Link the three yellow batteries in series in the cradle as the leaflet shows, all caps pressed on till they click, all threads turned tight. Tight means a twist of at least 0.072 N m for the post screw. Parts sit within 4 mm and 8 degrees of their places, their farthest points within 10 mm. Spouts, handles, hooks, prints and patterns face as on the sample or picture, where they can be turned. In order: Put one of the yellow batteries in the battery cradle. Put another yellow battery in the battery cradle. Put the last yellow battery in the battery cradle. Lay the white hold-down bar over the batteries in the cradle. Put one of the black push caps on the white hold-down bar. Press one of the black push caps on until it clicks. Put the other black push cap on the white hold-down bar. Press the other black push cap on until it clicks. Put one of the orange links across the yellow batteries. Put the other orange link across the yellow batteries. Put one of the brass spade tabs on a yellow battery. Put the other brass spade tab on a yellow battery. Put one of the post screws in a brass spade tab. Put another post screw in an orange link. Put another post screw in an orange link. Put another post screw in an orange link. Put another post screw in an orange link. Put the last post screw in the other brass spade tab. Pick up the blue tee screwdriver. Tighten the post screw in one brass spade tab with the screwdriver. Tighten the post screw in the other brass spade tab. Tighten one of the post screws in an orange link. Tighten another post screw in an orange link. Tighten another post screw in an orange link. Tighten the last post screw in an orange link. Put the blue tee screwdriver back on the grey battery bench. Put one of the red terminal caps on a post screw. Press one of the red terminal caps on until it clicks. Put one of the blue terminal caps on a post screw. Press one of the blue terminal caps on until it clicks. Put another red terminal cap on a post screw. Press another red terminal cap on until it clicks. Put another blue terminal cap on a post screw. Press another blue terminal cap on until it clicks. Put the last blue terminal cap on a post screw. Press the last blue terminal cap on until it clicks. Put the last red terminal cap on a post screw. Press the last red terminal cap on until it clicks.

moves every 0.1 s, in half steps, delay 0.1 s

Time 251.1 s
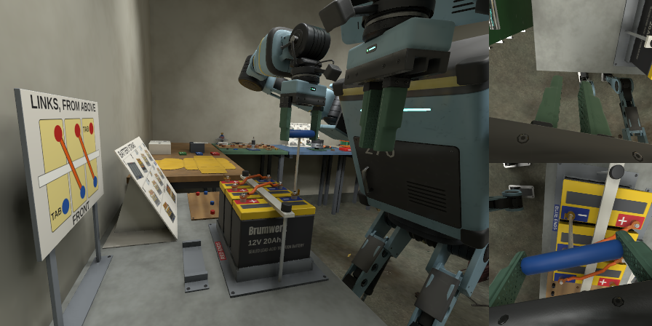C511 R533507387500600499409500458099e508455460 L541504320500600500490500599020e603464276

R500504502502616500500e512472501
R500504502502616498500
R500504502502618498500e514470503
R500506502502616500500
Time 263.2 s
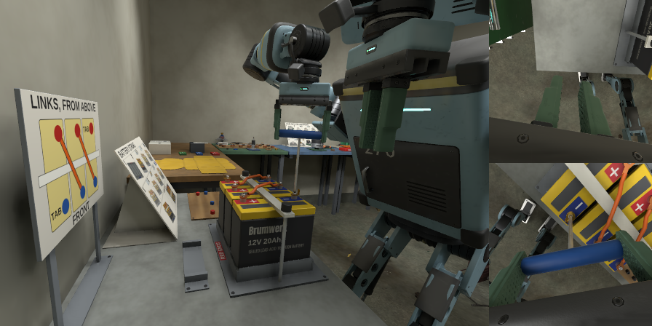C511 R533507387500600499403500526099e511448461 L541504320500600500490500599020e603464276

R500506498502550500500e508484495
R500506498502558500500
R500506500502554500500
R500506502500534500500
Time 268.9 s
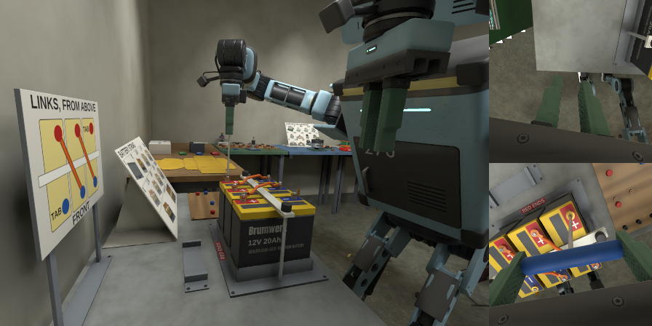C511 R489507419500600500517500599099e511463491 L541504320500600500490500599020e603464276

R502504500500612500500
R502504500498592500500e504490502
R500502500498566500500
R500496500500536500500
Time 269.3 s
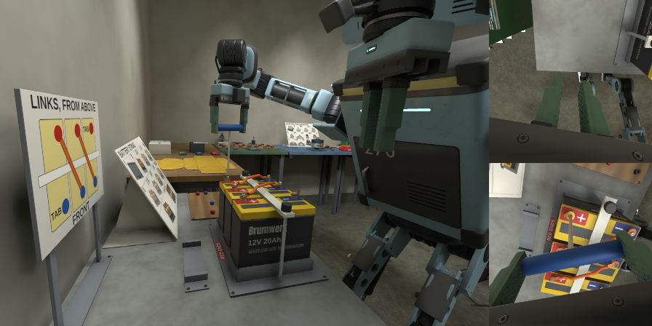C511 R489507419500600500580500560099e512461491 L541504320500600500490500599020e603464276

R500490500500508500500
R500488500500476500500
R500494500500448500500
R500500500500420498500e498504498
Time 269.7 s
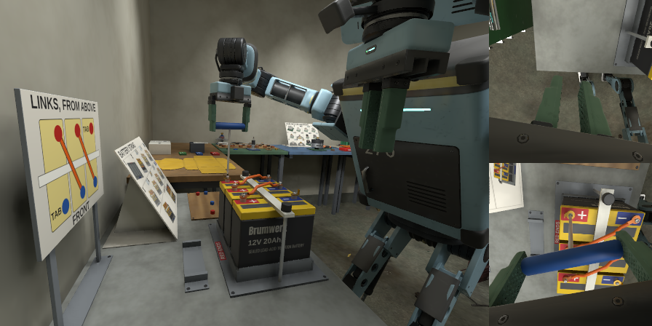C511 R489505419500600500578500563099e512461491 L541504320500600500490500599020e603464276

R500500500500396498500
R500498498500386500500
R500500500500384500500e496512500
R500500500500386500500
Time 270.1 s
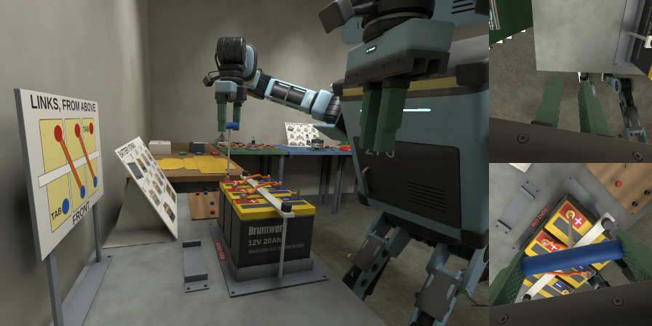C511 R489505418500600500511500599099e511463491 L541504320500600500490500599020e603464276

R500500500500386500500e498508500
R500500500500384500500
R500498500500384500500
R500500500500384500500e496508496
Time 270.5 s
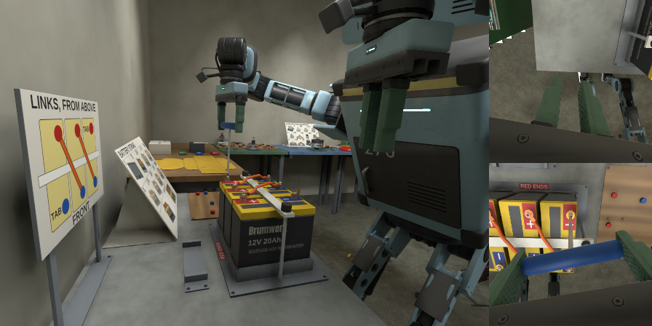C511 R489505418500600500431500572099e510466491 L541504320500600500490500599020e603464276

R500500498500384500500
R500500498502384500500e498504498
R500500500502386500500
R500498500500384500500
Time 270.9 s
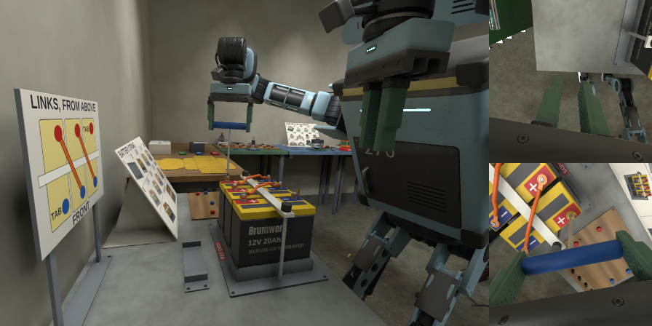C511 R489505418499600500400499494099e510467490 L541504320500600500490500599020e603464276

R500500500500384498500e498508500
R500500500500384500500
R500498500500384500500
R502500500500384500500e498508500
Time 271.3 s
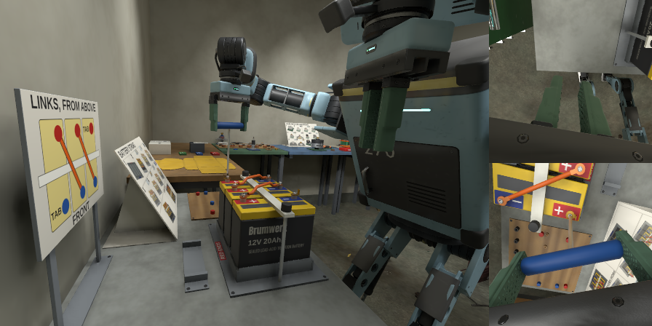C511 R489505418500600500441500419099e509470490 L541504320500600500490500599020e603464276

R502500500500384500500
R500500500500386500500
R500502500500390500500e498508498
R500500500500408500500
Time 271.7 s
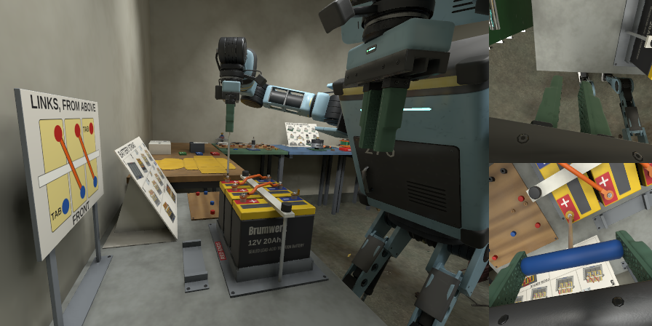C511 R489505418500600500524500403099e509471490 L541504320500600500490500599020e603464276

R500500502500432500500
R500506500500464500500
R500512500
R500510500
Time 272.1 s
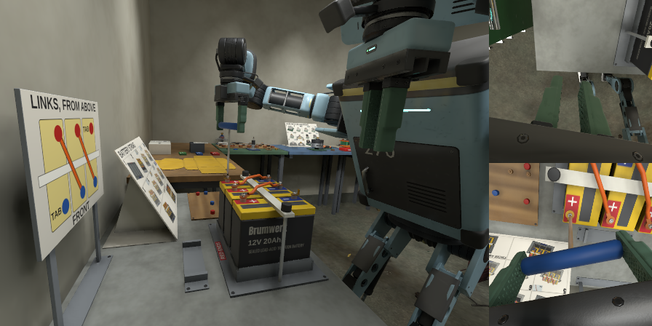C511 R489506418500600500562500421099e508473490 L541504320500600500490500599020e603464276

hold
hold
R500504498500524500500
R500504498500554500500e502496502
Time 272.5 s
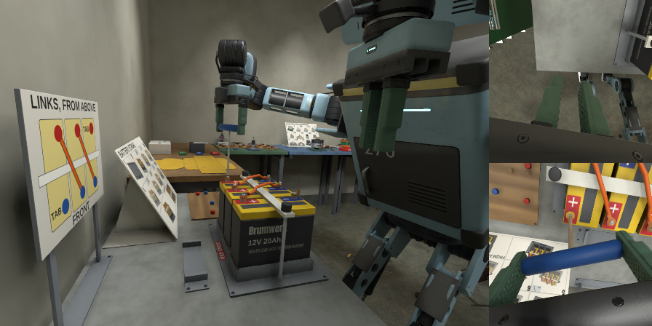C511 R489507419500600500560500420099e508473490 L541504320500600500490500599020e603464276

R500504500498584500500
R500504500498606500500e504494506
R500504498498614500500
R500504498498616500500e502492500
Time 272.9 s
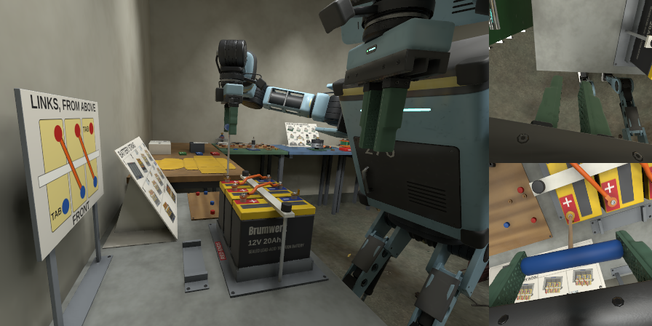C511 R489507419499600500498500400099e509471490 L541504320500600500490500599020e603464276

R498504498498618500500
R498504498498618500500e504490504
R498504498498618500500
R500504500498618500500
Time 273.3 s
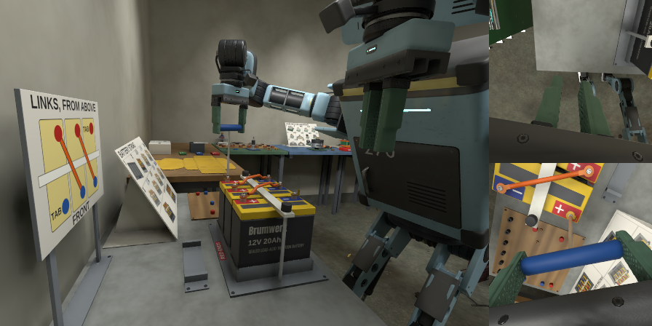C511 R489507418500600500422500438099e509469490 L541504320500600500490500599020e603464276

R500504500498616500500e504490504
R500504500500616500500
R498504498500618500500
R498504500500618500500e502492500
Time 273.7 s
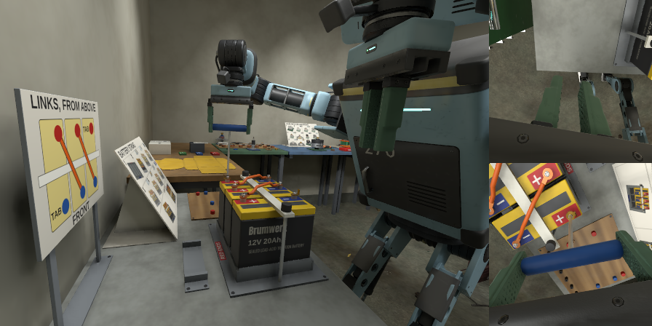C511 R489507418500600500402499520099e510468490 L541504320500600500490500599020e603464276

R500504500498618500500
R500504500498618500500e504492504
R500504500500616500500
R500504500500616500500e504490502
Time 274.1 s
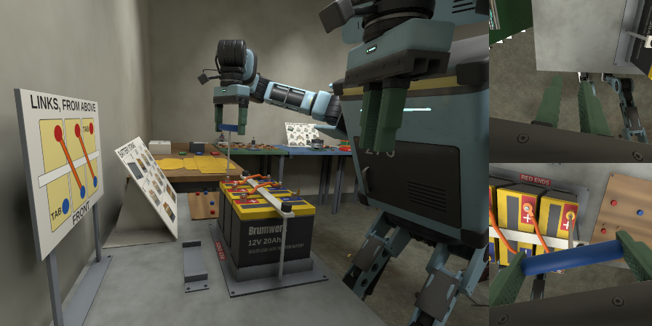C511 R489507419500600500453500588099e510465491 L541504320500600500490500599020e603464276

R500504500500618500500
R500504500500616500500e504490502
R500504500500616500500
R502504500500614500500
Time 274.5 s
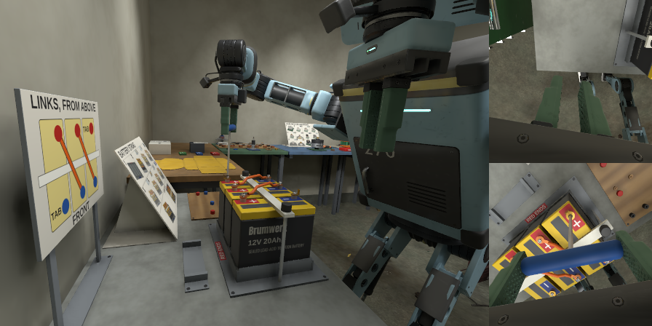C511 R489507419500600500537500593099e511463491 L541504320500600500490500599020e603464276

R502504500500594500500e504490502
R502504500500568500500
R500498500500538500500
R500492500500508500500
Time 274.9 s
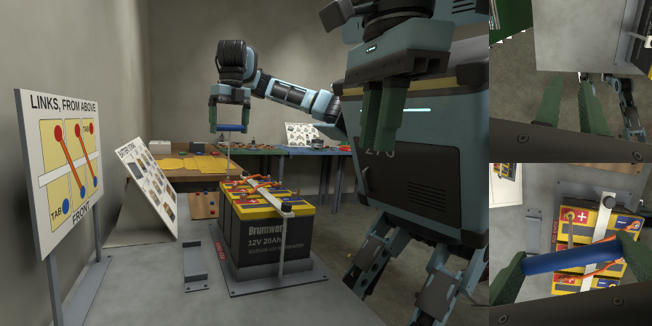C511 R489507419500600500584500554099e512461491 L541504320500600500490500599020e603464276

R500492500500476500500
R500496500500448500500
R500498500500418498500e498506500
R500500500500396498500
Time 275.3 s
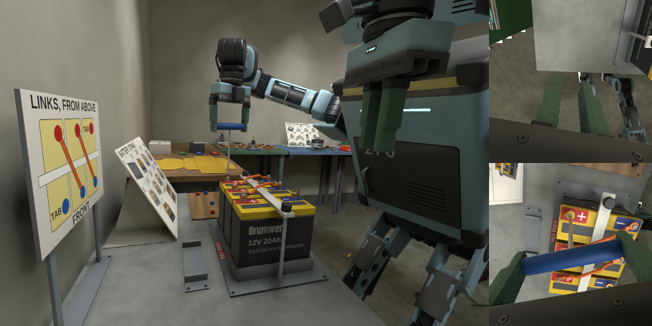C511 R489506419500600500568500574099e511462491 L541504320500600500490500599020e603464276

R500500500500388500500e498506500
R500500500500386500500
R500498500500384500500
R498500500500384498500e496508496
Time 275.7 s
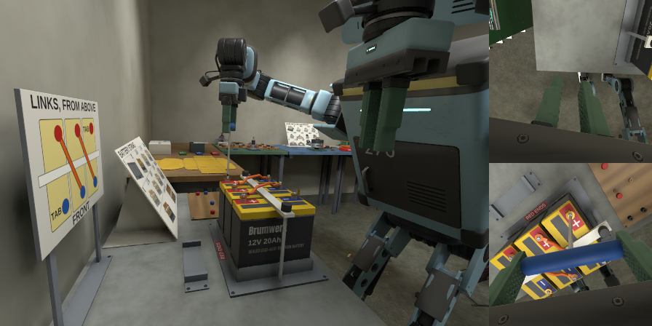C511 R489506419500600500490500599099e511465491 L541504320500600500490500599020e603464276

R498500500500384498500
R500500498500384500500
R502500498500386500500
R502500500500384500500e498508500
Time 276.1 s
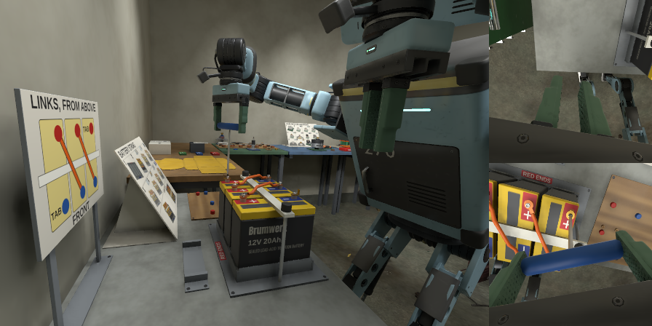C511 R489506418500600500417500556099e510467490 L541504320500600500490500599020e603464276

R500500500500384500500
R500500500500384500500e498508500
R500500500500384500500
R500498500500384500500e498506498
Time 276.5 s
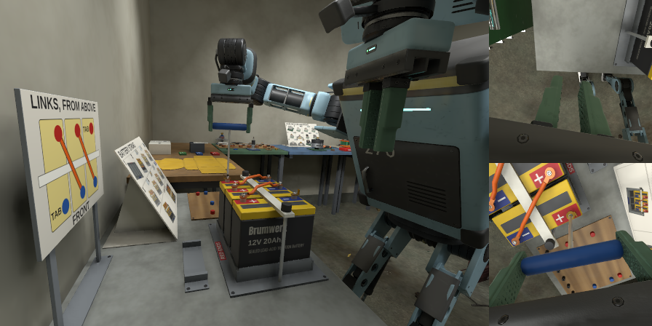C511 R489506418500600500404500472099e509469490 L541504320500600500490500599020e603464276

R500500500500384500500
R500498500500384500500e498506498
R502500500500384500500
R502500500500386500500e498506498
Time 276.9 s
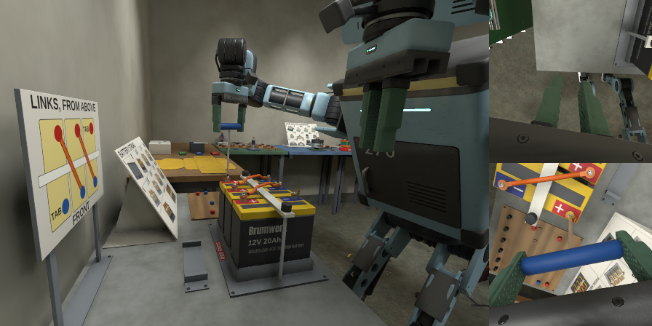C511 R489506418500600500460500408099e509471490 L541504320500600500490500599020e603464276

R500500500500384500500
R498498500500388500500
R500500500500408500500e498504496
R500502500500432500500
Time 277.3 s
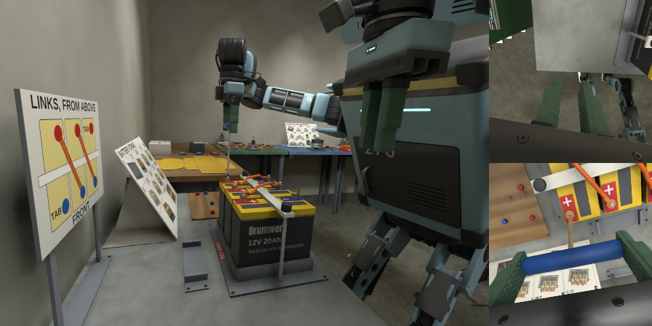C511 R489506418500600500542500409099e508473490 L541504320500600500490500599020e603464276

R500506500500464500500
R500510500500488500500
R500508500
hold
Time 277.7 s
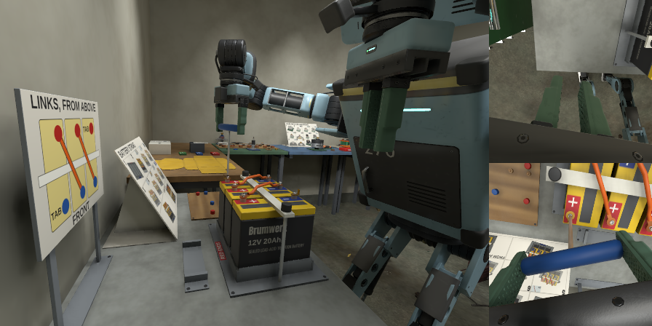C511 R489507419500600500562500421099e508473490 L541504320500600500490500599020e603464276

hold
R500504500498526500500
R500504500498554500500
R500506498500584500500e502492502 Le500500500
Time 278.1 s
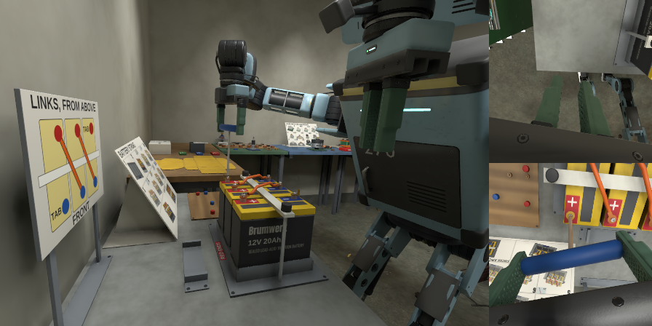C511 R489507419499600500546500411099e508473490 L541504320500600500490500599020e603464276

R500506498500606500500
R500506498498616500500
R500506500498618500500e504492504
R500506498498618500500
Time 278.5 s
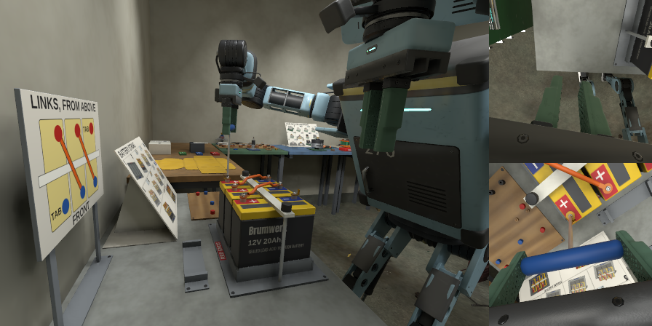C511 R489507419499600500466500406099e509471490 L541504320500600500490500599020e603464276

R500506498498618500500
R498506498498618500500e502492500
R498506500498618500500
R498506500498618500500
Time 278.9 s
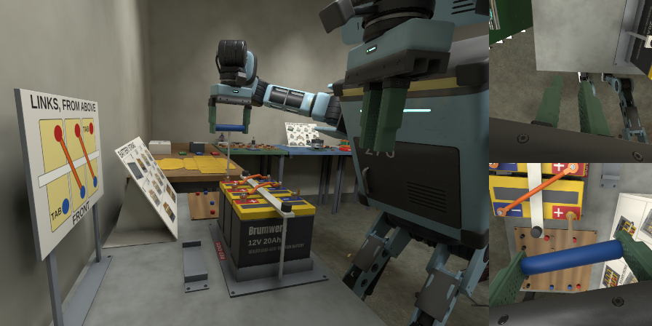C511 R489507418500600501406500466099e509469490 L541504320500600500490500599020e603465276

R498506500498616500500e502494502
R498506500498618500500
R500506500500618500500e504490504
R500506500500618500500
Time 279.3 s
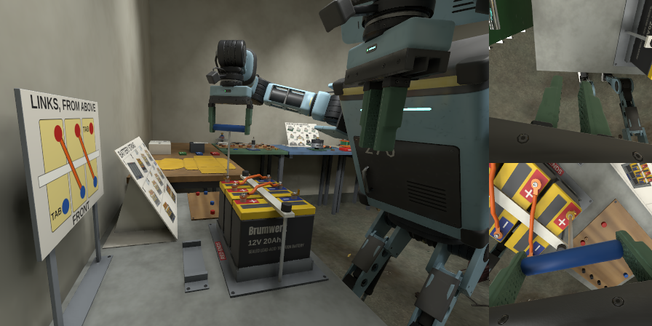C511 R489507419500600500414500550099e510467491 L541504320500600500490500599020e603464276

R500506500500618500500
R500506500500618500500e504492504
R500506500500618500500
R500506500500618500500e504492504
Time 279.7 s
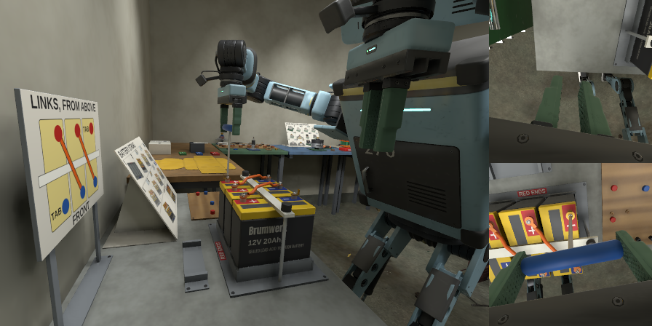C511 R489507419500600500484500599099e510466491 L541504320500600500490500599020e603464276

R500506500500616500500
R500506500500618500500e506488506
R500506500500614500500
R500506500500594500500
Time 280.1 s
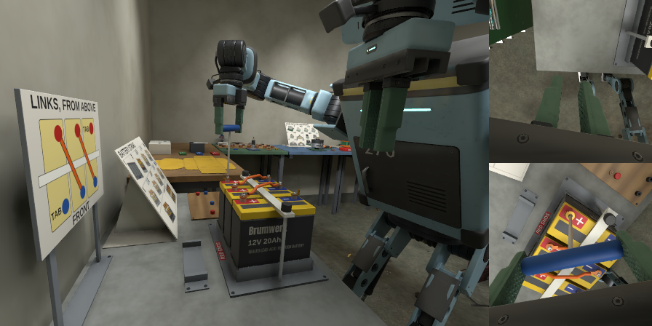C511 R489507419500600500565500576099e511463491 L541504320500600500490500599020e603464276

R500504500500568500500
R500498500498538500500
R500494500498510500500
R500492500500478500500
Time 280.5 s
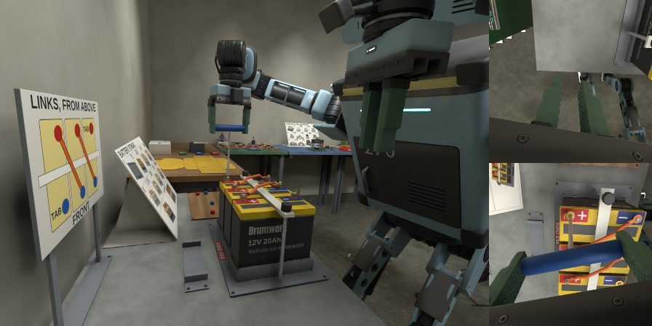C511 R489507419500600500585500553099e511463491 L541504320500600500490500599020e603464276

R500494500500450500500e500498498
R500498500500420500500
R500500500500396500500
R500500500500386500500e496510498
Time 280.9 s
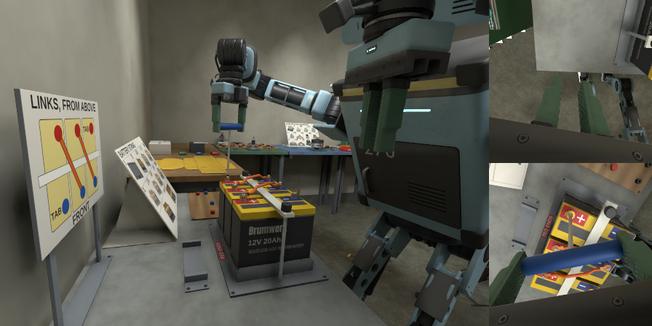C511 R489506419500600500543500590099e511464491 L541504320500600500490500599020e603464276

R500500500500384498500
R500500500500384500500e498506500
R500502500500384500500
R500500500500384500500
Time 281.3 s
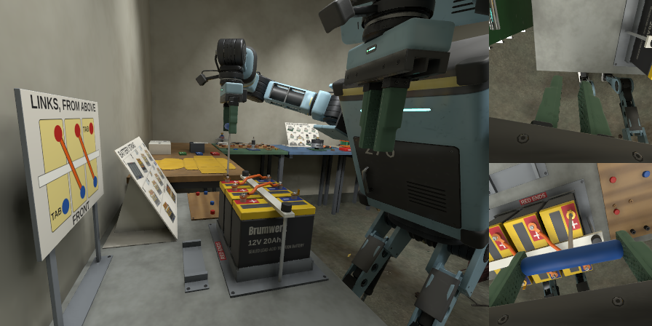C511 R489506419500600500458500591099e510466491 L541504320500600500490500599020e603464276

R500500500502386500500e498508500
R500498500500386500500
R500498498500386500500
R500500500500384500500e498508500
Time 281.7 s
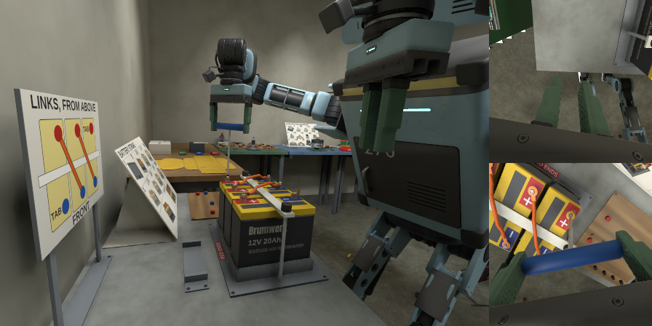C511 R489506418500600500404500527099e510468491 L541504320500600500490500599020e603464276

R500500500500384500500
R500500500500384500500e498506498
R500500500500384500500
R502498500500384500500
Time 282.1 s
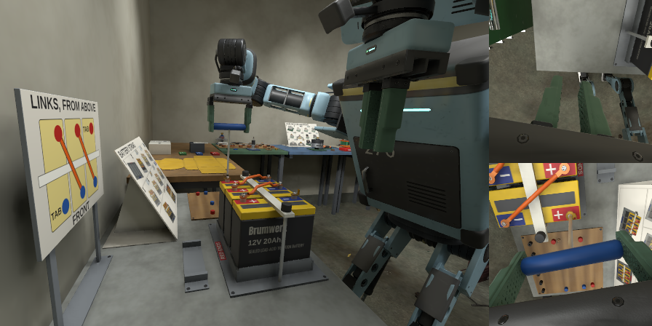C511 R489506418500600500418500442099e509470490 L541504320500600500490500599020e603464276

R502500500500384500500e498502496
R500502500500386500500
R500500500500386500500
R500500500500384500500
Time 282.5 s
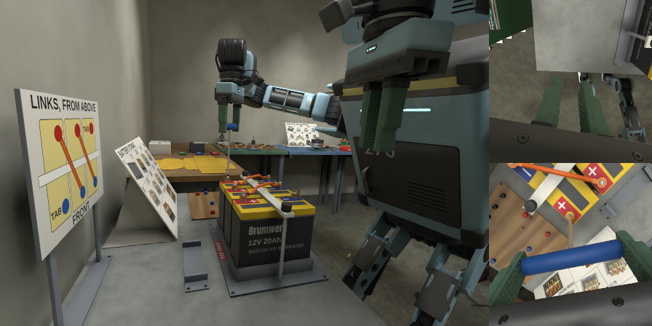C511 R489506418500600500492500400099e509472490 L541504320500600500490500599020e603464276

R500498500500388500500e498504496
R500500500500408500500
R500500500500432500500
R500506500500462500500
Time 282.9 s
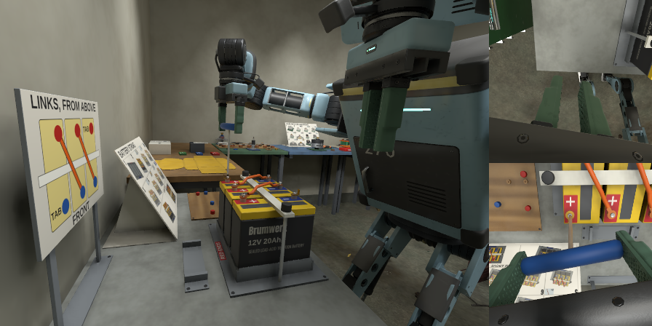C511 R489506419500600500558500418099e508473490 L541504320500600500490500599020e603464276

R500510500
R500508500
hold
hold
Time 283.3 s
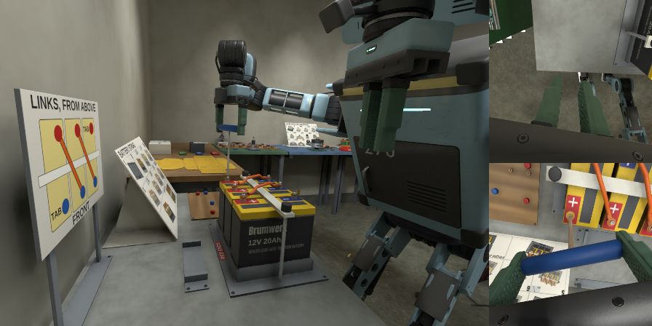C511 R489507419500600500562500421099e508474490 L541504320500600500490500599020e603464276

R500504500500526500500
R500504500500554500500e500496502
R500506498498584500500
R500506498498606500500e500494504
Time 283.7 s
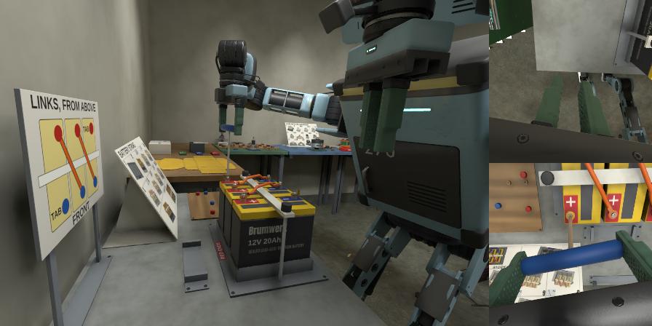C511 R489507419499600500530500405099e508473490 L541504320500600500490500599020e603464276

R500506498498616500500
R500506498498618500500e504490502 Le500500500
R500506498498618500500
R500506498498618500500
